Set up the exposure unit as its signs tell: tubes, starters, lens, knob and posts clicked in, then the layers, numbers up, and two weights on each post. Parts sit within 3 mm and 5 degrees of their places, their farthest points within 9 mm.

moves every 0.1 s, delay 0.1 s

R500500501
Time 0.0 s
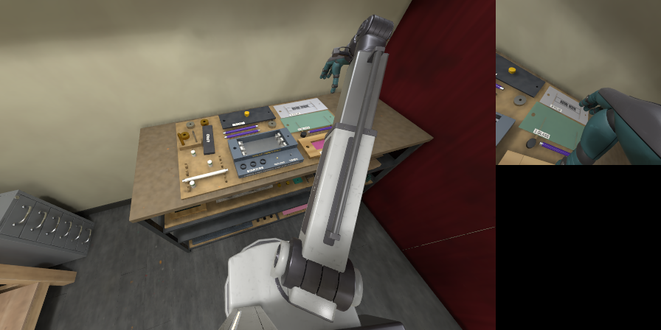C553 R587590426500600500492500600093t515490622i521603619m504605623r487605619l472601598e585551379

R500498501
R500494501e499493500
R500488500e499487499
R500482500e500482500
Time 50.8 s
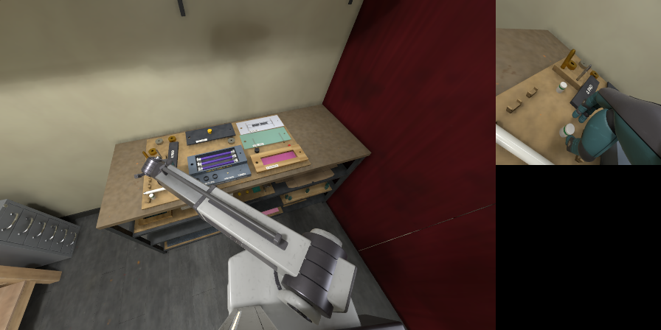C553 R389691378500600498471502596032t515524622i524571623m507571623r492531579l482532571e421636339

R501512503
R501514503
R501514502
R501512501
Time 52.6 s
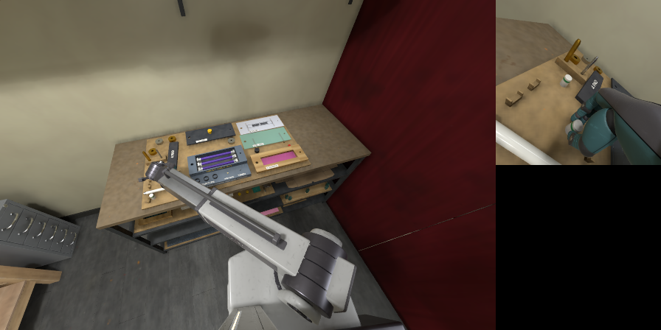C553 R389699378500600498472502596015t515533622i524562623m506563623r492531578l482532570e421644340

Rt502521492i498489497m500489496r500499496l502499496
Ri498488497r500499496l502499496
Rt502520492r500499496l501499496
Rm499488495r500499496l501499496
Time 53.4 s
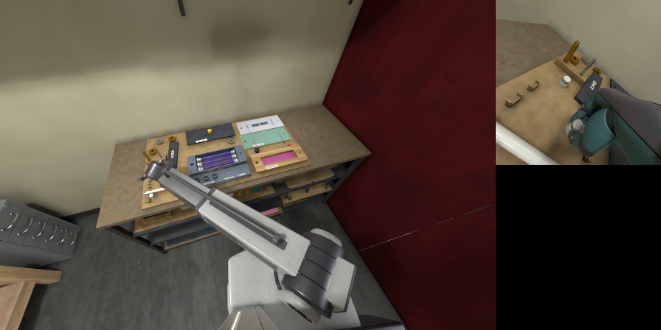C553 R389698378500600498472502596012t515534621i523561623m506561623r492529570l484530560e421641340

R528470496500500500500i499490497r500499496l500501498
R542481493
R552490492t502519492m499490496r500500497l500501499
R554495492t502518493i498491498
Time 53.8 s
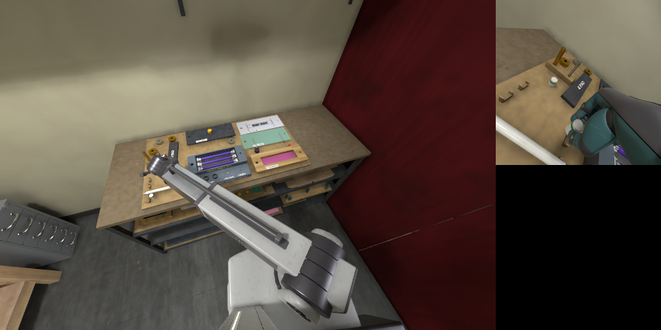C553 R401685376500600499472501596012t515534622i524560622m506562623r492528566l483531557e432632337

R553497491t501517493i498492498m499491496r500501498
R553497492t501516494i498493498m500492497
R544502493r500501498
R526511496
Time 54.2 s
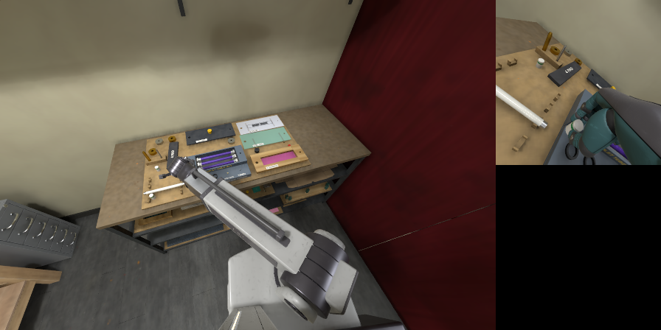C553 R424683372500600499472501596013t515533622i524560622m506561623r492528565l483531557e455630331

R512513499t502517493i499492498m500491496
R504507501
hold
R501500501
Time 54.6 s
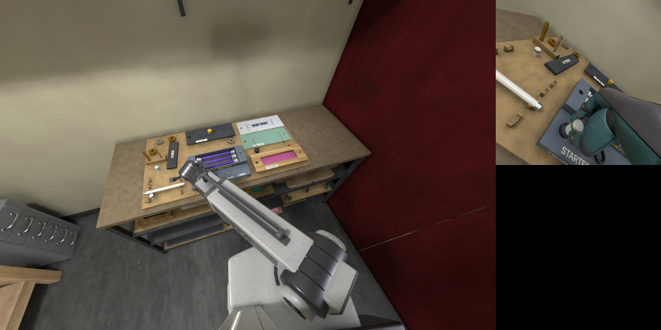C553 R431687371500600499472501596013t515533621i524560622m506562623r492529564l483531557e461633329

hold
R500501501501500501500
R500502502502499502500
R500504502
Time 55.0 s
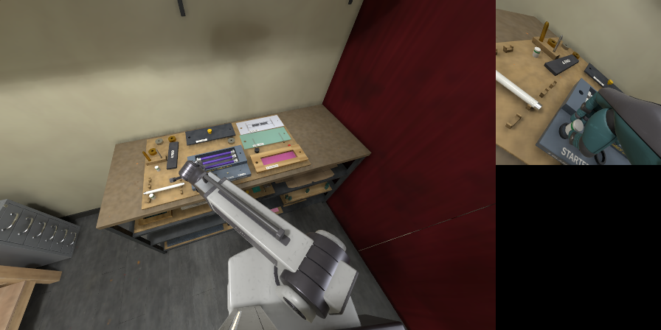C553 R431688371499600500471500596013t515533621i524560622m506562623r492529564l483531557e461633329

R500507501
R501509501500500501500
R501509501
R501506501
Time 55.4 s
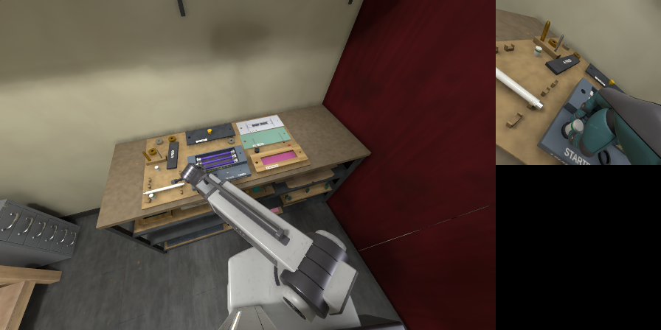C553 R431691371498600501471499596013t515533621i524560622m506562623r492529564l483531557e462636329

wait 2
Rt501509497i499496499m500495498
Rt500499500i500499500m500499500r500500501
Ri500501500m500501500r500500501
Rr500500499
Rt500499500i500501500m500501500r500500499
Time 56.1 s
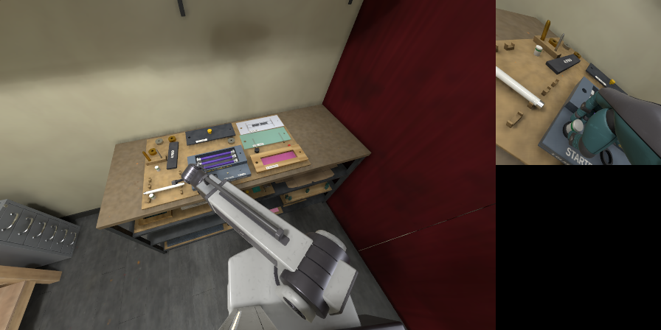C553 R430692371498600501471499596016t515531622i525562623m506563623r493529565l483531557e462637329

Ri500501500m500501500
Rt500495500i500505501m500505500r500500501
Rt500495500i499508500m500507500r499500503l500500502
Rt500496500i499506500m500505500r499501509l500500509
Rt500499500m500502500l500500506
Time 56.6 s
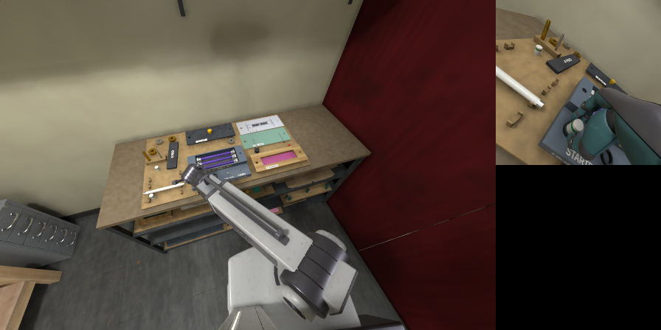C553 R431692371498600501471499596026t515527622i524568624m507568623r492529566l483531558e462637329

Ri500500499l500501509
Rm500499500r500501503
R501497501r500501503l499501506
R501491501r500501503l500500504
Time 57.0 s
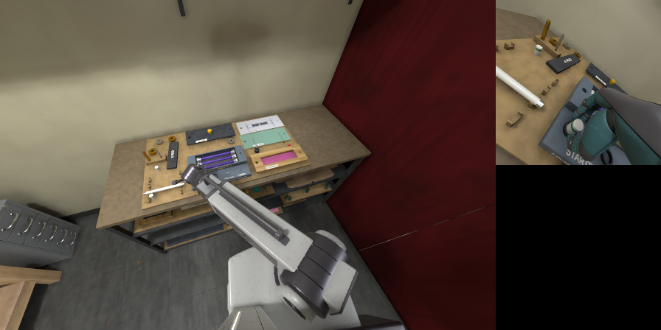C553 R431692371498600501471499596027t515527622i524569623m507569623r492530575l483531567e462637329

R500487501l500501502
R500486501l500501502
R501489501
R501495501
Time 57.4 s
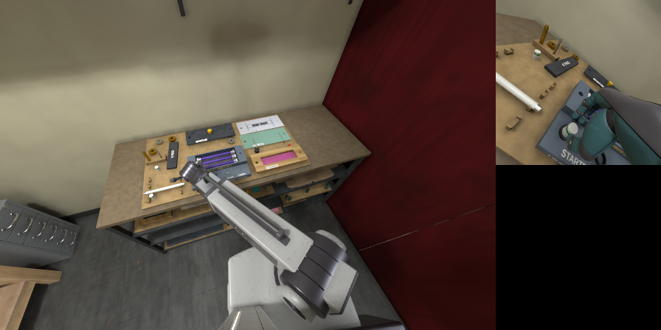C553 R430687371498600501471499596027t515527622i524569623m507568623r492531578l482532570e462633329

hold
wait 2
Rt500501500m500498500
Rt500504500i500497500m500495500
hold
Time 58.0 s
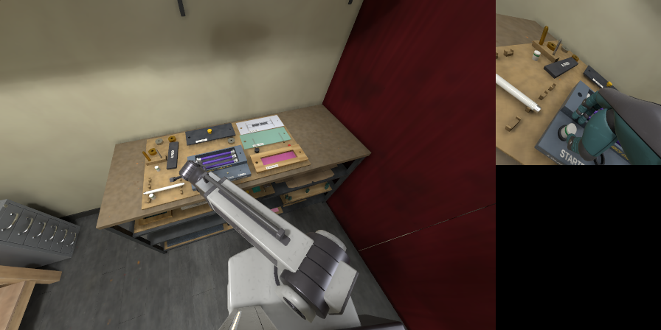C553 R430686371498600501471499596026t515527622i524569623m506567623r492531578l482532570e462632329

Rt500504500m500495500
Rt500504500i500497500m500495500
Ri500497500m500495500
Rt500504500i500497500m500495500
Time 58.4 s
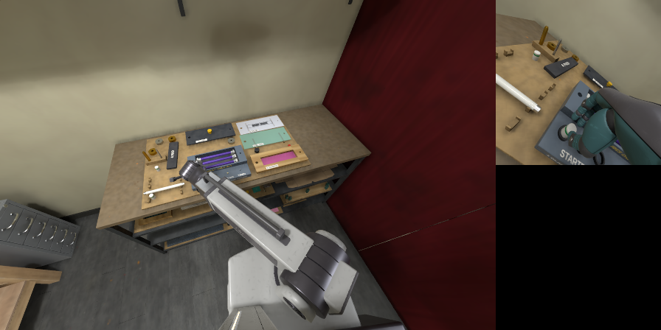C553 R430686371498600501471499596016t515532622i524565623m506561623r492531578l482532570e462632329

Rt500504500i500497500m500496500
Rt500504500i500497500
Rt500503500i500497499
Rt500503500i500496499
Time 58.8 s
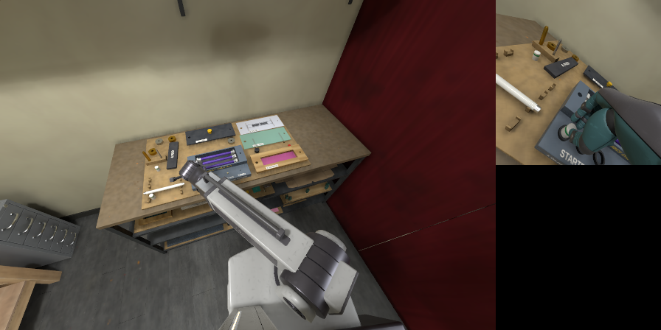C553 R430686371498600501471499596008t515536622i524561623m506556623r492531578l482532570e462632329

hold
Ri500500501
hold
Ri500501500
Ri500498499
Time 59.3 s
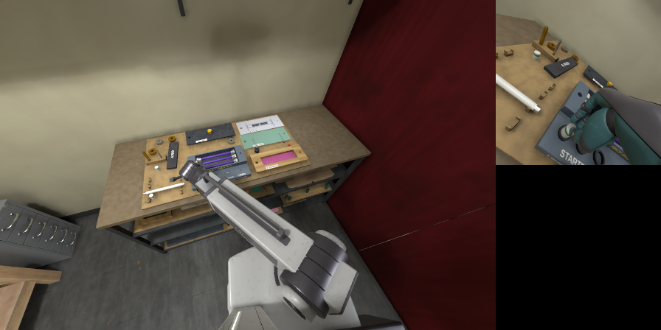C553 R430686371498600501471499596004t515539622i524559622m506556623r492531578l482532570e462632329

Rt500503499i500499500m500498499
R501501500499500499500t501512495i499495499m499493497r500500497l501500498
R501503500498500497500t500500501i500503501m499500500r499500500l501500500
R500506501t500497501i500501500m500502501
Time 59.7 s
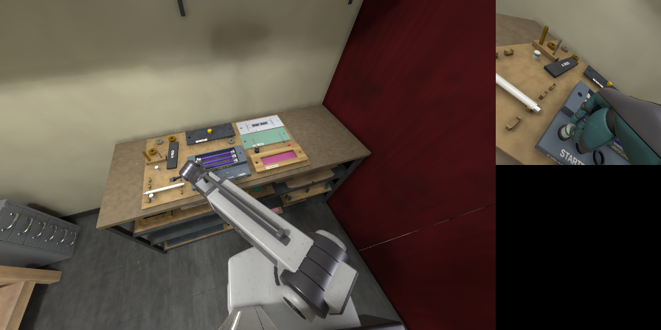C553 R431686371499600500471499596000t515542621i524558622m506554622r492531578l482532570e462632329

R500510501i501500500
R501515501t499494502m501504502l500500501
R501518501t500503499i499499500m500500501r500500499
R501518501t502515493i498494498m500494497r501499496l501500497
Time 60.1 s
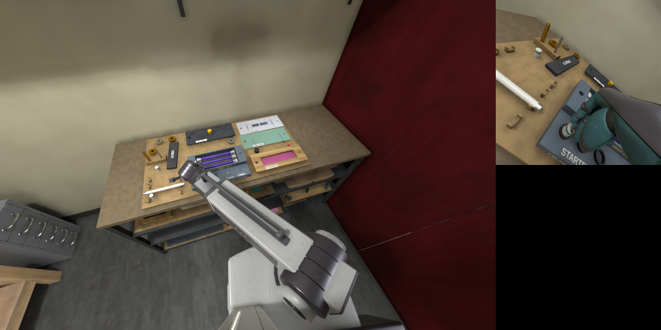C553 R430687371500600500471501596000t516543620i524558622m506553621r491531578l482532570e460633330

Rt504526486i497488496m499488494l502499496
Rr500499496
Rt503522488r500499496l502500496
R501514499t503520489m499491496l501500497
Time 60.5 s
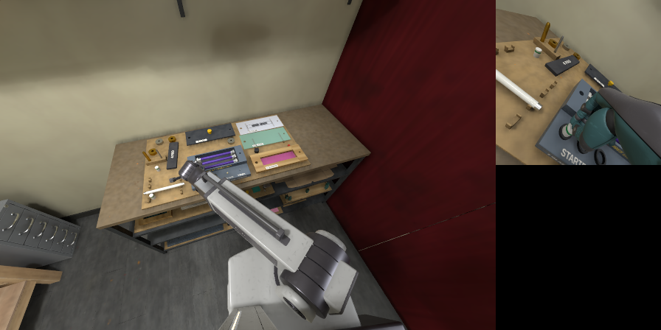C553 R434692371500600500469500595000t517548617i523555621m506550619r492530575l483531567e464638330

R501507500t501510495i499496498m499498499r500500498l501500499
R500497500t499491502i500507501m500511503r500501503l500500504
R499485500499499500500t498477505i501514502m500520504l499501506
R495475502500497500500t498476504i501514501m500519503
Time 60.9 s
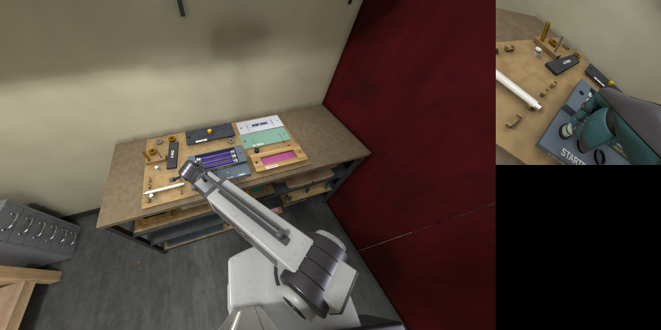C553 R430687371501600499471501596000t517548617i523557622m506552619r492530573l483531565e460633330

R480481509500494500500r499501502
R463494515500491500500t499492501i500504500l500501502
R453502519500490500500
R452504519500490501500
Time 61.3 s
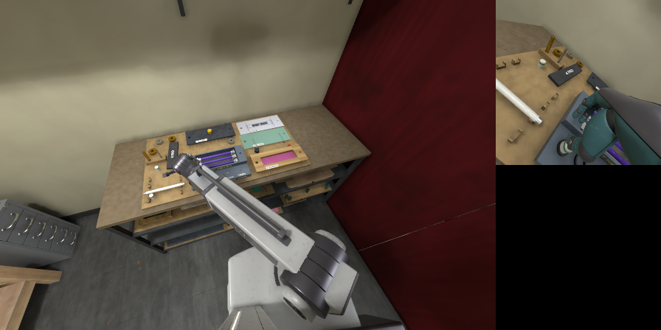C553 R421680374501600499463501593030t515525621i524571623m506571623r491531577l482532569e453627334

R452505519500490501500
R452506519500490501500
R452506519500490501500
R452506519500490501500
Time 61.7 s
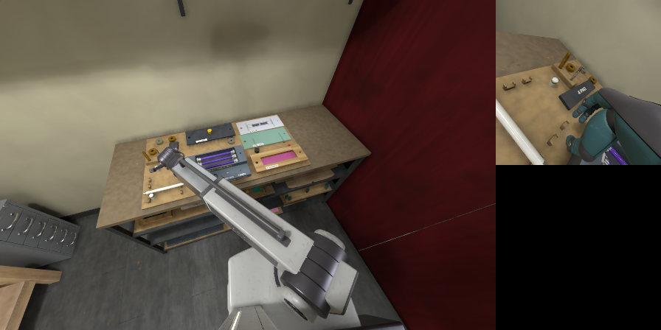C553 R400683382501600499449502586032t515524622i524571623m506571623r491532578l481532570e436629345

R453505518500490501500
R452506518500490501500
R453507518500490501500
R457508517501490501500
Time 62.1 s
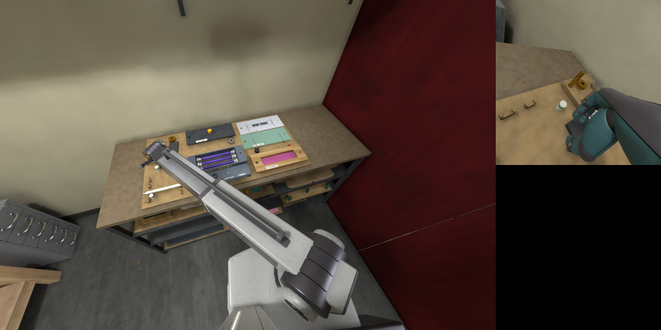C553 R379685390501600499437502578032t515524622i524571623m506571623r491532578l481532570e419632356

R471512512501492501500
R486516506500494501500
R496511503
hold
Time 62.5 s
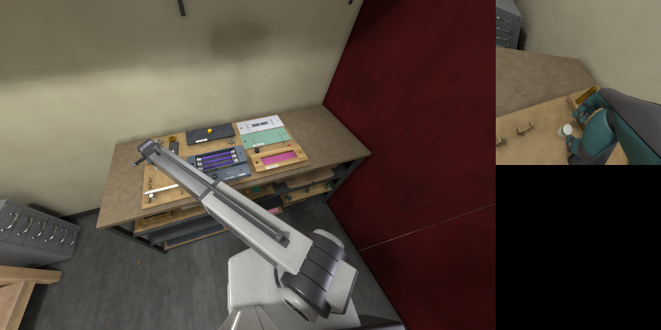C553 R366690395501600499428501569032t515524622i524571623m506571623r491532578l481532570e408636363

hold
hold
R502506500
R502511500
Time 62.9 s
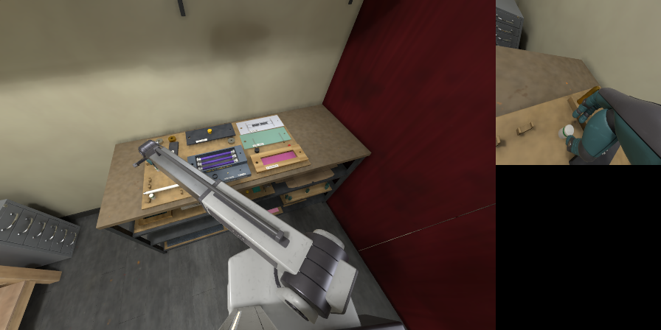C553 R366691395501600499427501569032t515524622i524571623m506571623r491532578l481532570e408637363

R502513500
R501513500
R501511501
R501508501
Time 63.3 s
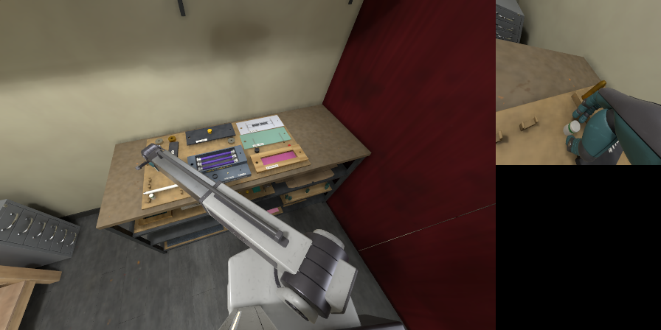C553 R366697395501600499427501569032t515524622i524571623m506571623r491532578l481532570e408642363

R501504501
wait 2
Rt500502500i500498500m500499500
Rt500506500i500494500m500496500
Ri500491500m500492500
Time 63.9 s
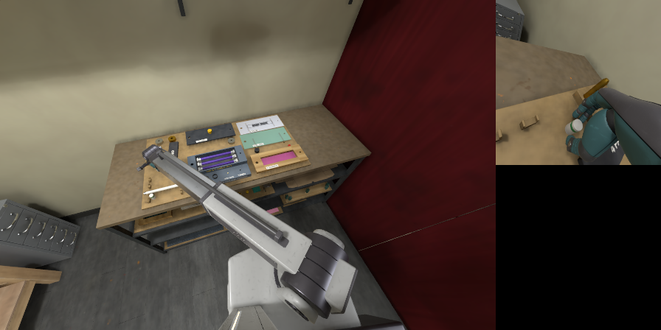C553 R366699395501600499427501569031t515524622i524571623m506571623r491532578l481532570e408644363

Rt500505500i500494500m500490500
Rt500504500i500494499m500496500
Rt500504500m500496500
Rt500501500i500499500m500499500
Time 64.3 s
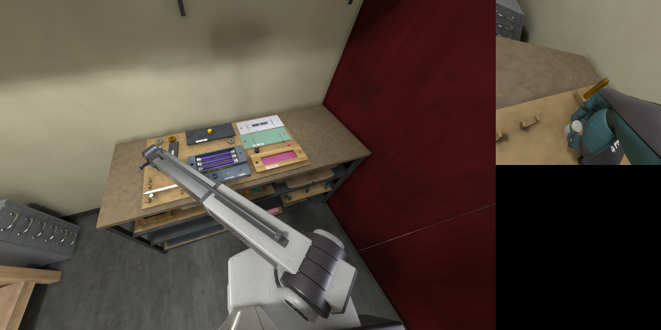C553 R366699395501600499427501569017t515530622i524563623m506562623r491532578l481532570e408644363

Rt501509497i499496500m500495499r500499498l501500499
Rt502517493i498492498m500492496r501499496l502499496
Rt502515494m500493497
Rt502515495i499491498m499491497r500499496l502499496
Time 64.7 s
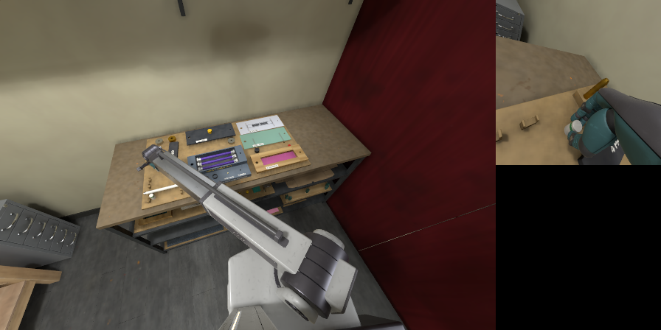C553 R366699395501600499427501569014t515533622i524561623m506562623r491531577l482532569e408644363

Rr500499496l502499496
Rr500499496
Ri498492498r500499496l501499496
Ri498493498m500493497r500499496l501499496
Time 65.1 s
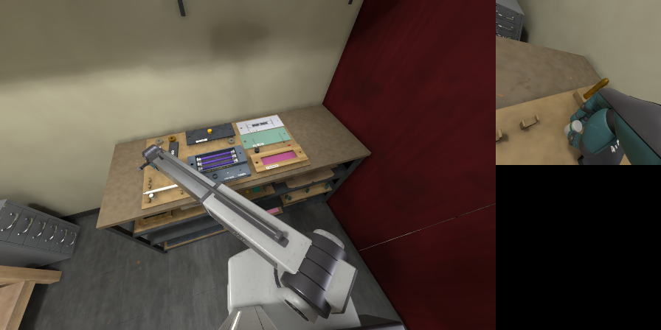C553 R366699395501600499427501569013t515532622i524560622m505560623r492530572l484531563e408644363

R501498501t501513496i498494499m501494498r500499496
R501491501r500499496l500500498
R504482500500501500500t501515495i499493498m500493497r500499496
R517478496500506500500r500500496l500501499
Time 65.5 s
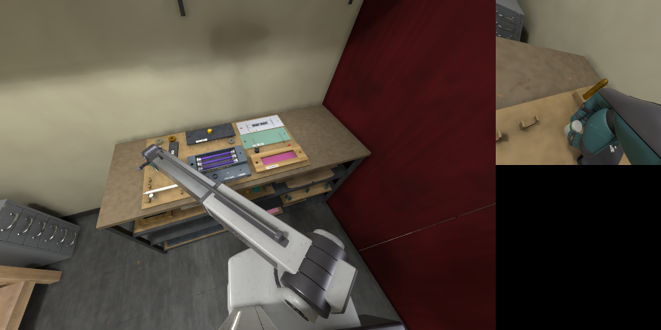C553 R366697395501600499427501569013t515532622i523560622m506561623r492529568l484530559e408643363

R532478492500511500500t501513495l500501499
R544483489500513500500t502515494m500492496r500500497
R551487488500513500500t502520492i498490497m500490495r500500497
R554489488500513500500t503522491i498489497m500489495
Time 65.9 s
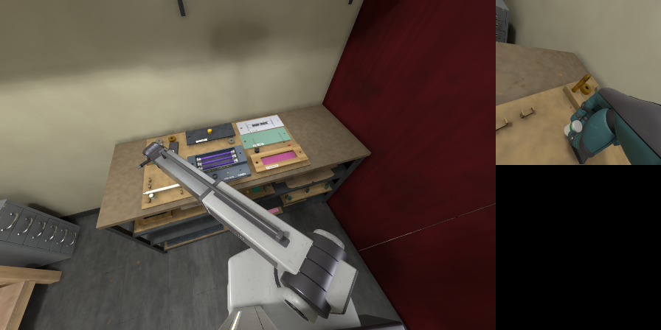C553 R375689392501600500435501576013t515532622i524560622m506560623r492529566l483530557e418635357

R555490488500514500500
R554491488500514499500
R554491487499513499500
R554490487499513499500
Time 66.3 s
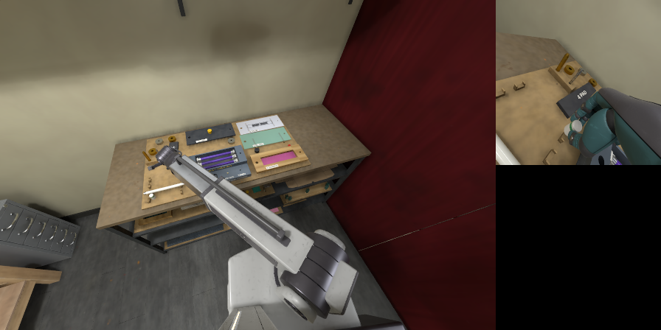C553 R398685387500600500452500588012t515533622i524560622m507560623r492528565l483531557e436631347

R555490488500513499500
R555491488500513499500t502519492i498490497m499490495l501500500
R554492488500514500500t502518494i498491498
R550500489500515500500t502517494m499490496
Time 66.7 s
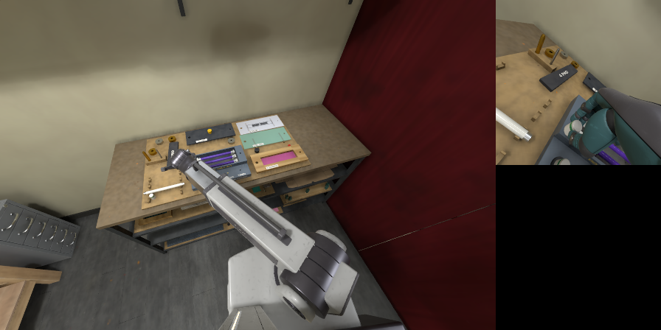C553 R424680380500600500472500596012t515533622i524560622m507560623r492528564l483531557e454627338

R545509490499515499500t503520492i498490497m499489495
R530517494499513499500t503519493i498491498m499490496
R514521498500509499500t502516494i498493498m500492496
R504515500500504499500t502515494
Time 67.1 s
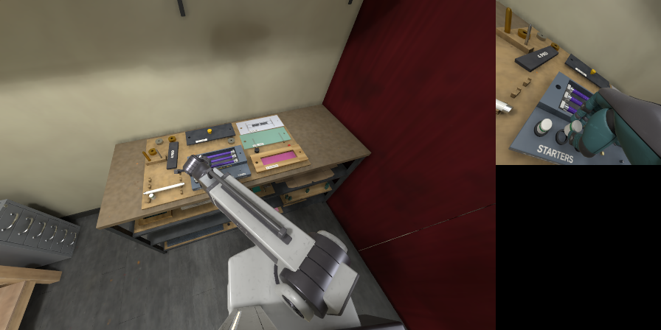C553 R442683375499600499493501600012t515533622i524560622m506560623r492528564l483531556e466629331

Rt502514495m500493497
Ri499493498
Rt502517494i499492498m499491497
Rt502518493m500491496
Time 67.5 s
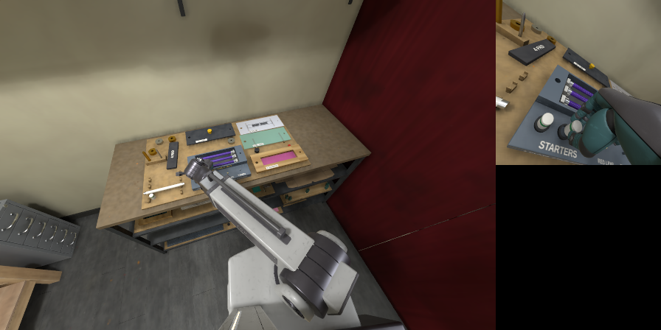C553 R443687375500600500496500600013t515532622i524560622m506560622r492528564l483531556e465632330

R500502502499501501500
R499504502499501502500t502516494m500492496
R500506501
R501507500t502514495i499494498m499493497
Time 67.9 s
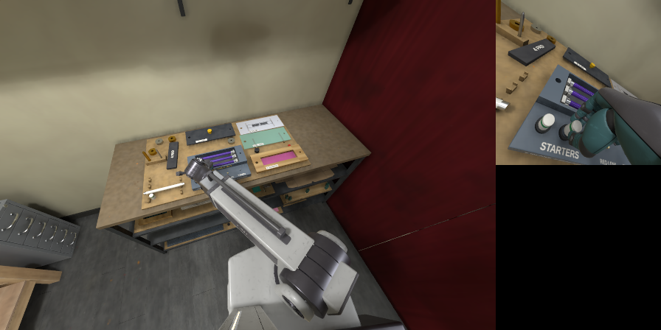C553 R442688375499600499497501600013t515532622i524560622m506560622r492528564l483531556e465633331

R501508501
R500507501
R501504501t502518493i498491498m500491496
R501501501t503521491i498490497m500489495
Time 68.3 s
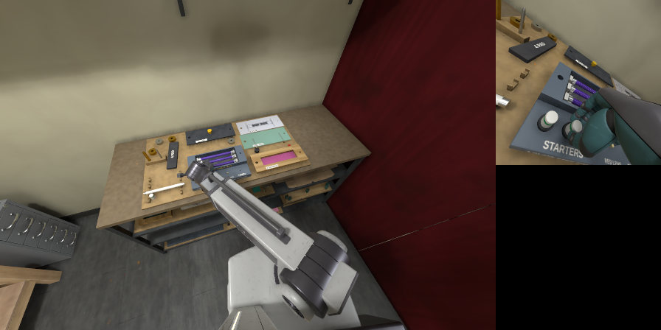C553 R442691375499600499497501600013t515532622i524560622m506560622r492528564l483531556e465636331

Rt503522491i497489497
hold
Rt502516494i498492498m499492496
Rt501506498i500497499m500497499r500500499
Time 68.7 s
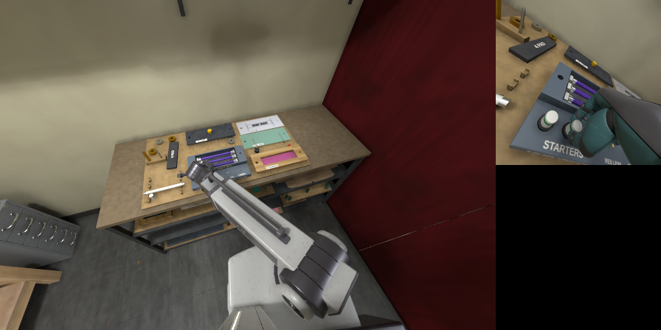C553 R442691375499600499497501600012t515533622i524560622m506560622r492528564l483531556e465636331

Rt500499500i501500500m500501500r501500500
Ri501500500r499500500
Rt500499500i500501500m500501500r499500500
Ri500501500m500501500r499500500
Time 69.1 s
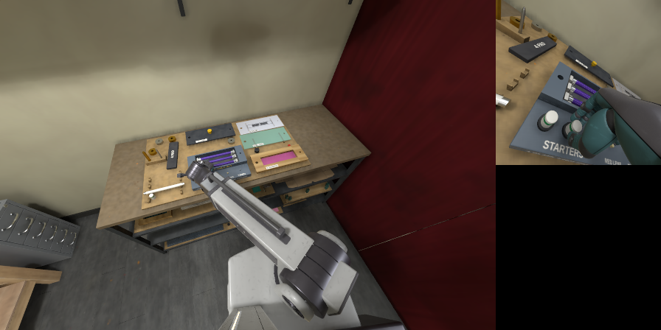C553 R442691375499600499497501600016t515531622i525561623m506561623r493528565l483531556e465636331

Rt500498500i500503500m500503500
Rt500495500i500506500m500507500r500500503l500500502
Ri499506500r500501506l499500508
Rt500497500i499504500l499500507
